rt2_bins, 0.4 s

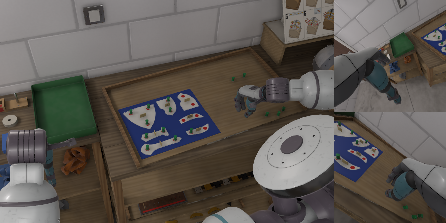R 644 -254 82, 4 0 -100, 100 -3 4, 22, tips 21 37 153, 33 80 155, 9 79 154. L 561 563 310, 0 0 -100, -100 0 0, 119, tips 21 14 152, 30 -130 154, 6 -130 154. Base. Camera -179 544 1221, 61 -32 -72, -45 -89 1

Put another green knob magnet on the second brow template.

0 115 57 124 128 128 109 207 128 128 128 128 128 128 128 128 128 128 128 128 128 128 128 0 128 128 128 128 128 128 128 128 128 128 128 128
